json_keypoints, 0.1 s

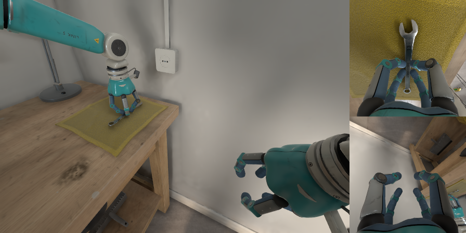R 322 -101 69, 35 22 -91, 48 79 38, 39, tips 0 -26 123, 26 0 123, 0 26 123, -26 0 123. L 567 262 25, 0 0 -100, 53 -85 0, 16, tips 0 15 121, 14 0 120, 0 -14 121, -16 0 121. Base. Camera 163 15 317, 80 14 -59, 17 -99 0
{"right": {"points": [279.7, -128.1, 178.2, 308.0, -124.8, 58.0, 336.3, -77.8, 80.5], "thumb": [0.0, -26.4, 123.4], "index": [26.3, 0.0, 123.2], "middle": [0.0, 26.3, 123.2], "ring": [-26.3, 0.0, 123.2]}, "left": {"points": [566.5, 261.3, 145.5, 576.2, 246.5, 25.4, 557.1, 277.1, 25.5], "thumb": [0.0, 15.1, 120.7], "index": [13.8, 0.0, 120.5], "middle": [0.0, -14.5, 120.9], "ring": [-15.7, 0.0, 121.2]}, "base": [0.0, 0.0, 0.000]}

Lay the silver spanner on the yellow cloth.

{"right": {"points": [279.5, -128.0, 178.4, 307.6, -124.8, 58.1, 336.1, -77.6, 80.7], "thumb": [0.0, -26.5, 123.4], "index": [26.6, 0.0, 123.3], "middle": [0.0, 26.7, 123.3], "ring": [-26.7, 0.0, 123.3]}, "left": {"points": [563.0, 264.0, 180.6, 576.4, 243.2, 60.6, 549.9, 285.7, 60.7], "thumb": [0.0, 23.6, 123.7], "index": [24.4, 0.0, 124.0], "middle": [0.0, -24.0, 123.8], "ring": [-23.7, 0.0, 124.1]}}
